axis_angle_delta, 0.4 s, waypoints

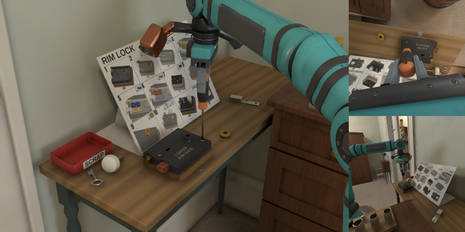R 719 14 224, 0 0 -100, -78 63 0, 31. Base. Camera -200 497 725, 79 -35 -50, -40 -92 1

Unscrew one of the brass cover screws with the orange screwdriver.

position: -0.4 0.2 -0.1; rotation: 0.00 0.00 1.00 59.9; gripper: 2.3
base: 0.0 0.0 0.0
